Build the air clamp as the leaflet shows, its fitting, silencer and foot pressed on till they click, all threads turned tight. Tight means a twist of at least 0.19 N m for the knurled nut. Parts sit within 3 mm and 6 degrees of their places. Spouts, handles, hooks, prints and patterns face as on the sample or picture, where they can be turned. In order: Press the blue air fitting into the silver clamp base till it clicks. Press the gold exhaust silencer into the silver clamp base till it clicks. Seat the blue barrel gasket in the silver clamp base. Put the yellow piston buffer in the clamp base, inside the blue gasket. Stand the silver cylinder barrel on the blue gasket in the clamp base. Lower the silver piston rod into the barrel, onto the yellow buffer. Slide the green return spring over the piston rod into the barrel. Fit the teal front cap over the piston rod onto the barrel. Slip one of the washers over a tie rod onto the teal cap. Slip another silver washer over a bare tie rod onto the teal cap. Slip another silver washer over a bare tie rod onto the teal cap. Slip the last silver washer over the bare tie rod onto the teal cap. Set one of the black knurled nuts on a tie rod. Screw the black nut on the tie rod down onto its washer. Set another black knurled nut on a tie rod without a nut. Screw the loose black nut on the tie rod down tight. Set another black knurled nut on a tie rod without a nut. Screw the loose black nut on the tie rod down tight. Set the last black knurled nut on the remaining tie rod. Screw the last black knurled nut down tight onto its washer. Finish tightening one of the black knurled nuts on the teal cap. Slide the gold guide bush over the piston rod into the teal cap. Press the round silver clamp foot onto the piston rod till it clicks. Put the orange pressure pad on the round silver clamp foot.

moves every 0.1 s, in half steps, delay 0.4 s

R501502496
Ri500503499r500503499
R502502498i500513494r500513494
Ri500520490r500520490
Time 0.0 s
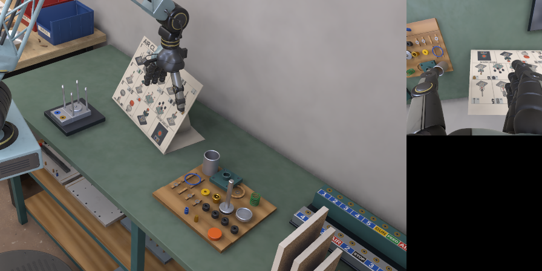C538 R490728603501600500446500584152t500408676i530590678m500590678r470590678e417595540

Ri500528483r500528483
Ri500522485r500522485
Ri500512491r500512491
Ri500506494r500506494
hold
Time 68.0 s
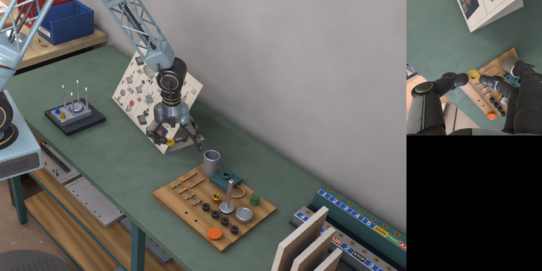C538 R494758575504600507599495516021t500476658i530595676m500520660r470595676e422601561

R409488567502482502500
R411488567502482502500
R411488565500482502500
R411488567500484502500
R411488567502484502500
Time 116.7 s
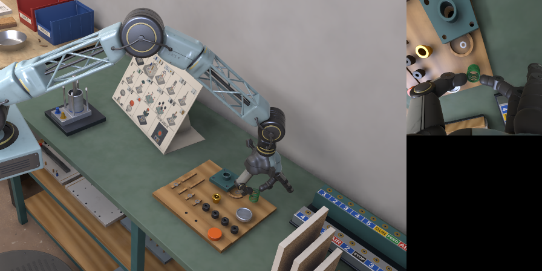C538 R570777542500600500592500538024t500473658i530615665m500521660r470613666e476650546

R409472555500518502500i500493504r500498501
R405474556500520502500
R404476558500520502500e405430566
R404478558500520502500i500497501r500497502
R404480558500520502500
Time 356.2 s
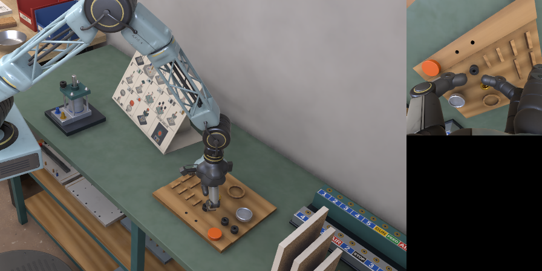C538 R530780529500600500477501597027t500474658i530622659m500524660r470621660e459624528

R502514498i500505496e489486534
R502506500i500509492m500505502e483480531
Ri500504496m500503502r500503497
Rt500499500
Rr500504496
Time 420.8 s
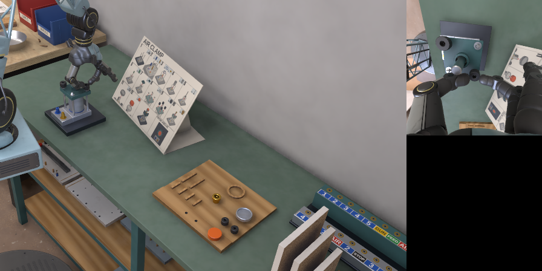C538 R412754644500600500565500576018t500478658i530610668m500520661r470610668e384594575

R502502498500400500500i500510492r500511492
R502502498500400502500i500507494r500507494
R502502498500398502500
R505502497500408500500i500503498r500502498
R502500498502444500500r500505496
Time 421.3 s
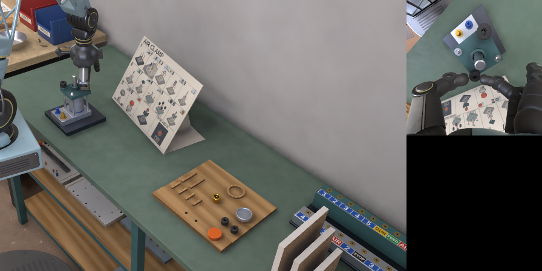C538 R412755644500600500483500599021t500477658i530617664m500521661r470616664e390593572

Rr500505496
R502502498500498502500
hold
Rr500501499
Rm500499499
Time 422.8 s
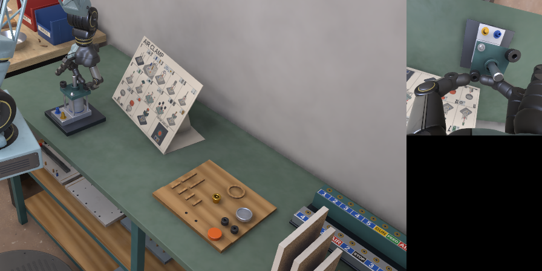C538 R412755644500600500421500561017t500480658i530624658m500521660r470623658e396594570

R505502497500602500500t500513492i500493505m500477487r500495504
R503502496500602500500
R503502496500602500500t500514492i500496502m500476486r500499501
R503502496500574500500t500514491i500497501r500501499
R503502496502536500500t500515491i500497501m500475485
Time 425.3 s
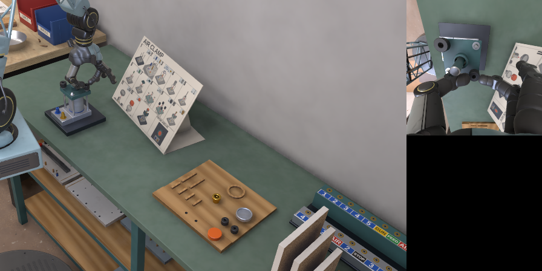C538 R412755644500600500573500568016t500479658i530598675m500519660r470602673e384594575

R503502496500528502500i500498501m500465475r500498500e476512536
R502502498500520502500
hold
hold
Rt500516490m500475485
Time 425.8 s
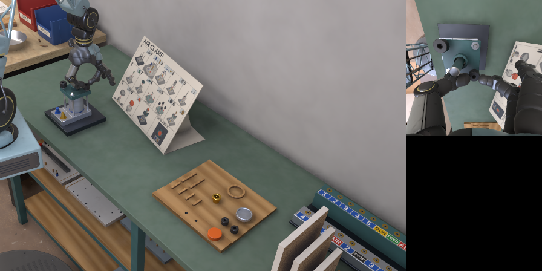C538 R412755644500600500576500565016t500480658i530596675m500519660r470596676e383594575

Rt500504498m500493497
R503500496t500499500m500500501
Rm500501500
Rt500499500
Rt500498500m500502500
Rt500495500i500502499m500504500r500502499
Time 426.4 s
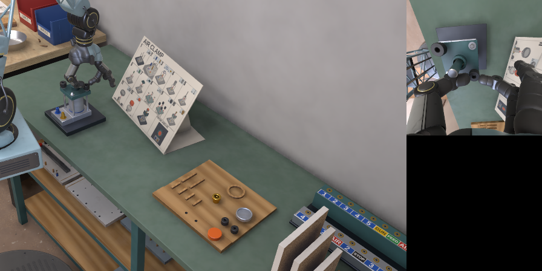C538 R412754644499600500581501559016t500479659i530595676m500519661r470594676e382594576

Rt500494500i500514493m500505500r500512494
Ri500520489r500516491
Rt500498499i500520488m500502499r500521488
Ri500515489
Ri500511491r500510493
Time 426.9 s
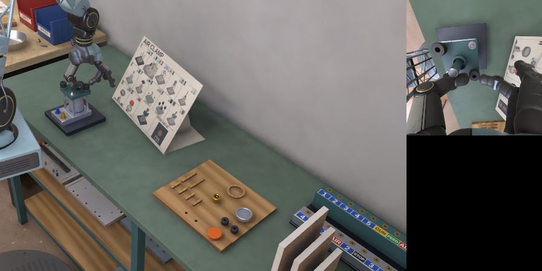C538 R412754644499600500582501558022t500476658i530596676m500522661r470595675e382594576

Rr500508493
Rr500507494
Ri500502498
hold
Ri500501499
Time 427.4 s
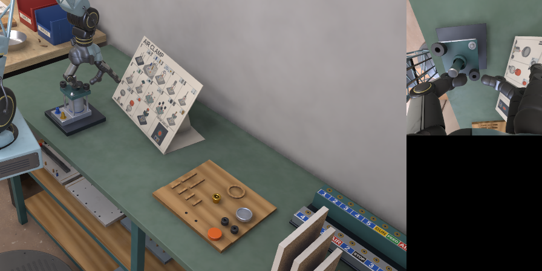C538 R412754644499600500582501558027t500473657i530621660m500524660r470618662e382594576

hold
R507494495
R513482488500502500500
R533476470
R554480446500504500500
R574492429500504500500
R581502423500506500500
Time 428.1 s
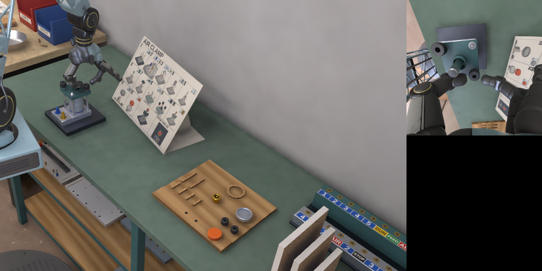C538 R413754644499600500582501558028t500473657i530624657m500524660r470624657e382593576

R584510419
R586514418500504500500
R587516416500506500500
R589516416500506500500
R587518416498506500500
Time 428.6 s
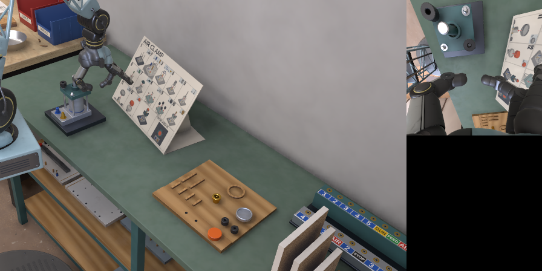C538 R426750631500600500584500555028t500473657i530624657m500524660r470624657e385591567

R586520418498504500500
R586520418500504500500
R589518416500506500500
R589518414
R587518416498506500500
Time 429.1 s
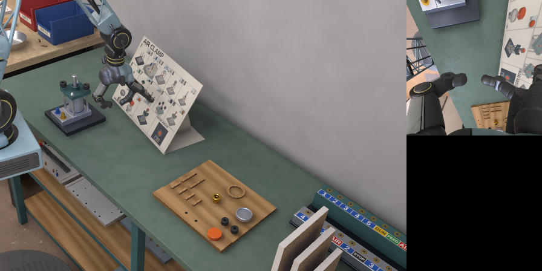C538 R447753610499600500586500551028t500473657i530624657m500524660r470624657e395592564

R586518418498506498500
R586518418498506498500
R587520416500504500500
R587520414500506500500
R589518416e536520505
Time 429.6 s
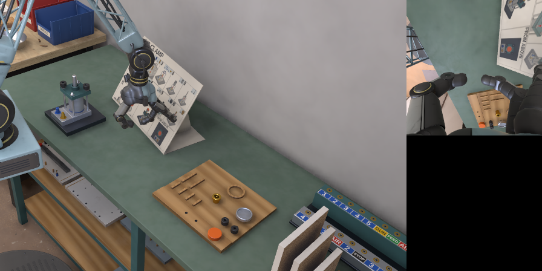C538 R469757589499600500588501547028t500473657i530624657m500524660r470624657e409595561

R586518418498506498500
R586518418
R587520416500506500500
R587520414500506500500
R587520416500506498500
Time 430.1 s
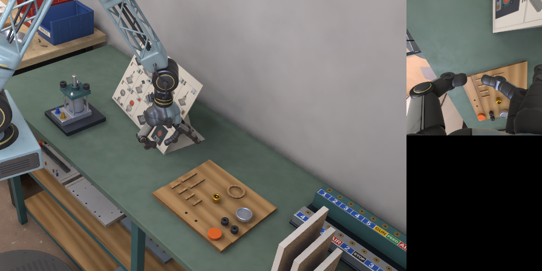C538 R490761568499600500590501543028t500473657i530624657m500524660r470624657e424601556

R586518420498504498500
R586516420498504498500
R586518418500506500500
R586520418500506498500
R584522419500504498500
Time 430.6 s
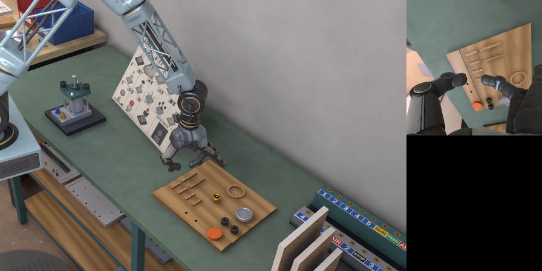C538 R512765547499600500592501539028t500473657i530624657m500524660r470624657e441610549

R581522423500504498500
R577522426498504500500
R574526427498506500500e529532498
R569530435e525530499
R558532445500504498500e521526498
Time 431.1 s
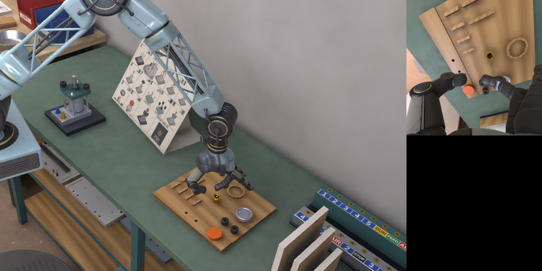C538 R533769526499600500594500535028t500473657i530624657m500524660r470624657e456622540

R541532461
R522528480
R509520494
hold
hold
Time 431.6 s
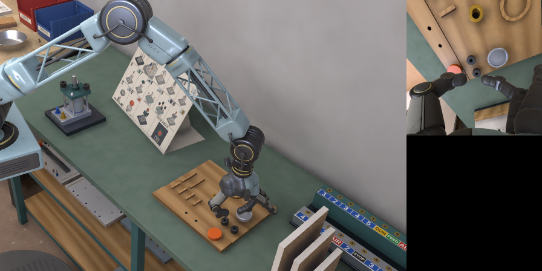C538 R550775509499600500595501531028t500473657i530624657m500524660r470624657e468636532

hold
hold
R504504499
R502506500
hold
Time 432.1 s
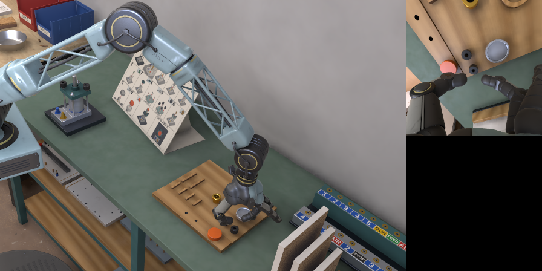C538 R553779507500600500595500531028t500473657i530624657m500524660r470624657e471640530

hold
hold
R504512499m500499500
R502522498t500503499i500498502m500496498r500498502
R503532496t500501500i500501500m500499500r500501500
R503536496t500503499i500499501m500496498r500499501
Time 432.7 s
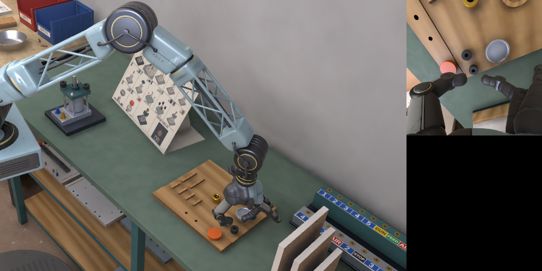C538 R553779507500600500595500531028t500473657i530624657m500524660r470624657e471640530

R502532498t500500501i500501499m500501501r500501499
R502524498
R502512498i500504496r500504496
hold
hold
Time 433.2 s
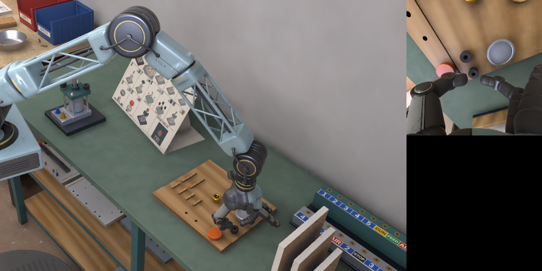C538 R553785507500600500595500531023t500475657i530623659m500521659r470623659e473642530

R502504498t500502500i500503497m500498500r500503498
Rt500505500m500495500
Rt500505500
Rt500505500i500503497m500495500
Rt500500499m500495500
Rt500502498i500502498m500493497r500498502
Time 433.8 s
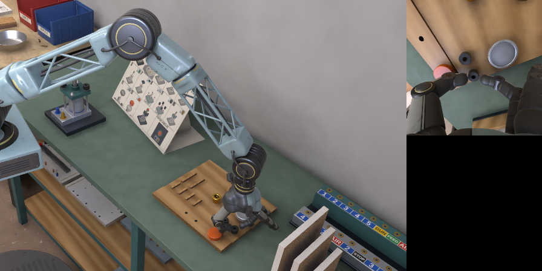C538 R553787507500600500595500531023t500475658i530622660m500522660r470623658e474644529

Rt500507495i500499501m500487492r500493506
Rt500512493i500495504m500482489
R502502498i500493506m500483490r500492506
R502488500t500513493i500492506m500481490r500492506
R500470502i500493505r500492506
R489444512r500492505
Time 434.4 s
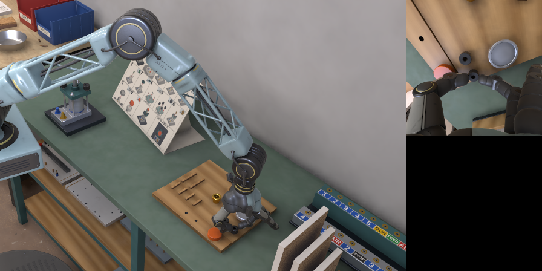C538 R553787507500600500595500531017t500477658i530620661m500518660r470622659e474644529

R476428526500498500500i500499501r500492505
R461424543500494500500t500514492r500492505
R446434554500492500500i500501499r500492505
R436448564500492502500r500492504
R431456569500492502500
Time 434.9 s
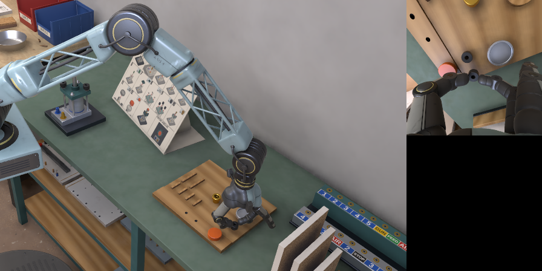C538 R552781508500600500595500531017t500477659i530607671m500517660r470610668e471639530

R425462574500492502500i500497502r500496502
R423466576500492502500i500496502r500496502
R420472580502492502500e408432559
R420474580502490502500
R420476581500490502500i500496502r500499500
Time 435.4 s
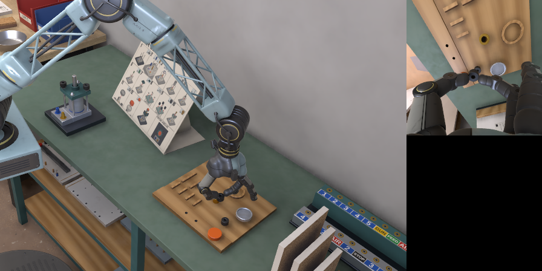C538 R537764522501600500593499537016t500478659i530607670m500518660r470598675e456621538

R420474580500490502500
R420476580502492502500i500496502
R418474579502492502500
R418474579500490502500i500497501
R420474581500490502500
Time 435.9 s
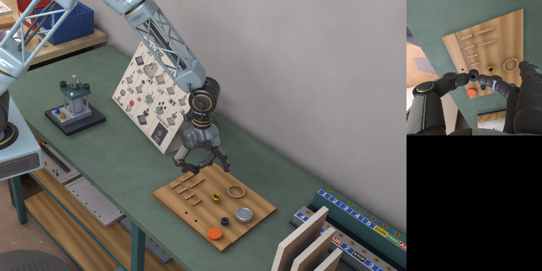C538 R517756542501600500590499544016t500478659i530603673m500518660r470594677e438607547

R420474582500490502500i500497501
R420474580502492502500
R420474580502492502500
R420476580502490502500
R420476580500490502500
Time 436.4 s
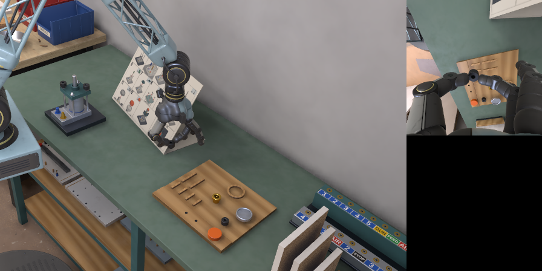C538 R495749563501600499586499551016t500478659i530597675m500518660r470594676e419597551

R420474580500490502500
R420474580502492502500
R420474580502492502500
R420476580502490502500
R420474581500490500500
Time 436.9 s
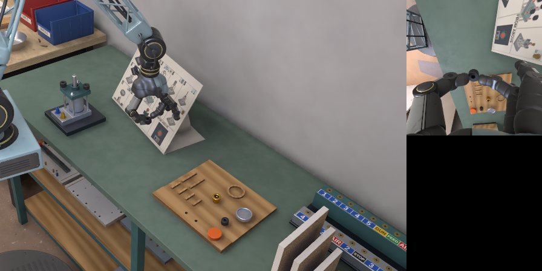C538 R474742584501600500582500558016t500478659i530596676m500518660r470594676e401591552

R420474580500490500500
R418474579502490502500
R420474580502490502500
R420474580502492502500
R420474581502492502500
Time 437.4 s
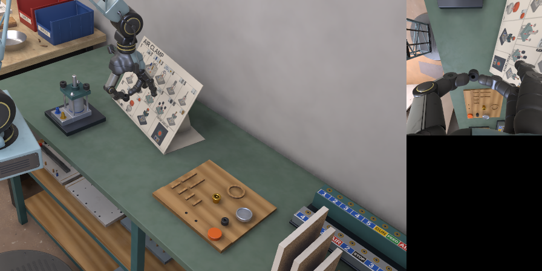C538 R453734605501600499577500564016t500478659i530596676m500518660r470594676e388587550

R420476580502492502500
R423482578502490502500
R423488576500490502500
R425502574500490502500
R430516571502492500500
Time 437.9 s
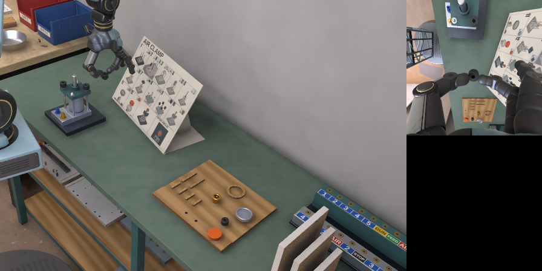C538 R432727626501600500571500570016t500478659i530596676m500518660r470594676e380586549

R438538563502494502500
R449554551502494502500e507526595
R464572537
R474580525502496500500
R487580512
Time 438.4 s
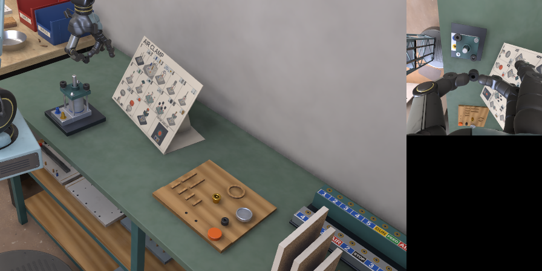C538 R412725646501600499565500576016t500478659i530596676m500518660r470594676e378587555

R497574504
R502556498
R503538496
R503518496
hold
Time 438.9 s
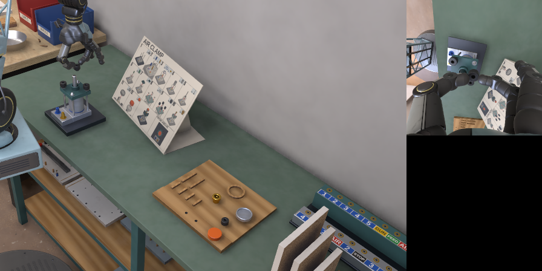C538 R402742656500600499562500578016t500478659i530596676m500518660r470594676e381592571

hold
hold
hold
R504500499
R505498497
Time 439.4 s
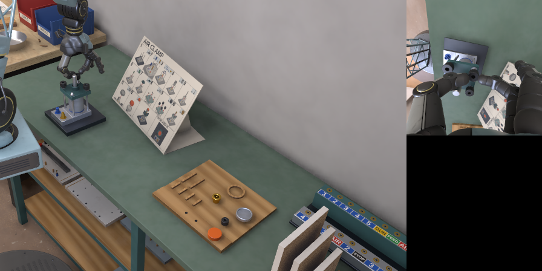C538 R402751656500600500563500578016t500478659i530596676m500518660r470594676e383594577

hold
hold
R502502498
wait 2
R503504496
R503508496
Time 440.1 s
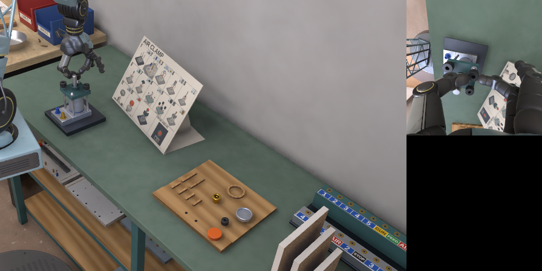C538 R402750656500600500563500578016t500478659i530596676m500518660r470594676e383594576

R502512498
R502512498
R502512498
R502510498
hold
R505506497
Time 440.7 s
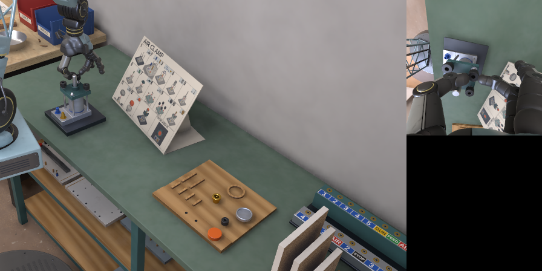C538 R402752656500600500563500578016t500478659i530596676m500518660r470594676e384594577

hold
hold
R503506496500502500500
R503506496500508500500
R503506496500532500500
R505506497500558502500
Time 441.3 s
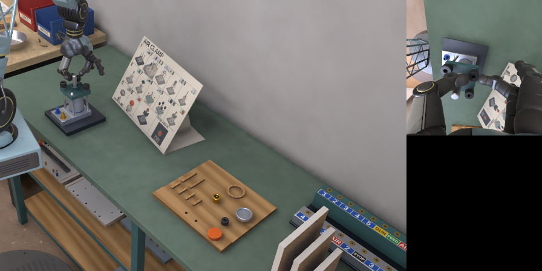C538 R402753656500600500563500578017t500478658i530596676m500518661r470594676e384595578

R505506497500580502500
R505506497500594500500
R503506496500602500500
R502506498500604500500
R504506499500602500500
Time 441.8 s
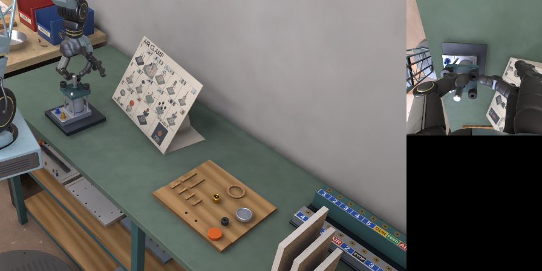C538 R402753656500600500577500563017t500478658i530596676m500518661r470594676e383595579

R504506499498602500500
R504506499498602500500
R504506499500602500500
R504506499500600498500
R506506499500570500500
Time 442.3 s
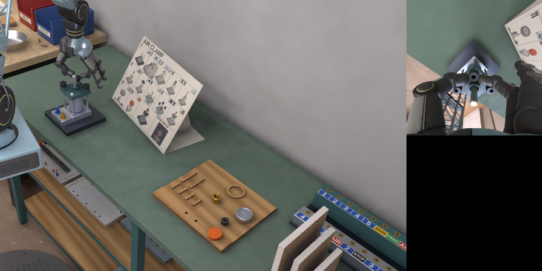C538 R402753656500600500598500483017t500478658i530596676m500518661r470594676e376595581

R506506499500532500500
R506504499500508500500
hold
hold
R504504499500498500500t500508496i500499500m500488494
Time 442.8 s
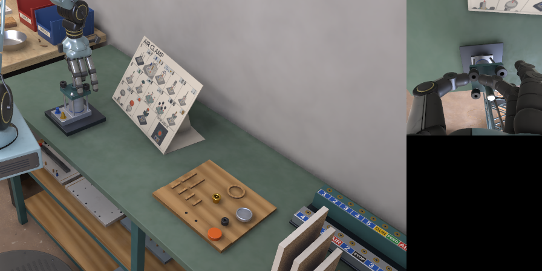C538 R402753655500600500555500416017t500478658i530596676m500518661r470594676e369596583

R502504498500496500500t500501499i500499500m500498499
R502504498500494500500t500499500i500501500m500501500
R502504498500490500500i500501500
R502504498500470500500t500498500m500502500
R503502496500446500500
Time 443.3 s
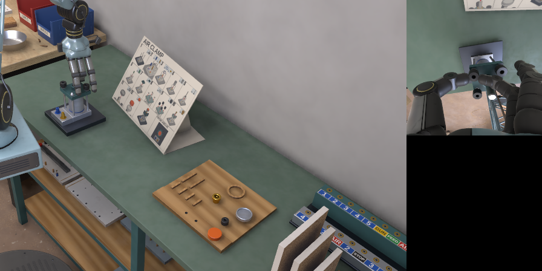C538 R402753655500600500552500415017t500478658i530595676m500518661r470594676e369596583

R505502497500422500500t500498500m500503500
R502502498500408502500i500509495r500510495
R502502498500402502500i500517490r500519489
R502502498500400502500t500501500i500517490r500520488
R502502498502398500500i500516489r500519487
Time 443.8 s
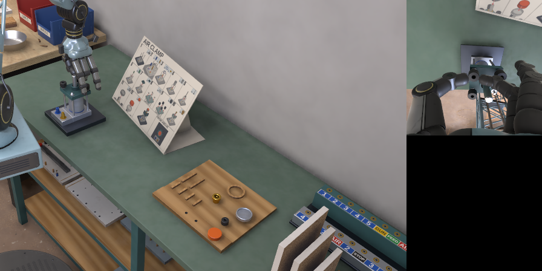C538 R401753655500600500574500432020t500476658i530596676m500520661r470594676e370596583

R504500499502398500500i500512491r500513491
R503500496500400500500i500510492r500508494
R503502496500400502500i500507495r500504497
R502502498500402502500i500504497m500499500r500501499
R504502499500432502500r500503497
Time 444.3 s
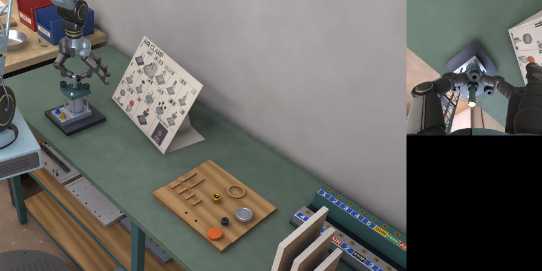C538 R401754656500600500599500514022t500476658i530616664m500522661r470618662e378595580

R502500498500470500500r500502498
Rr500503498
Rr500503497
Rr500502498
Rt500503500m500497500
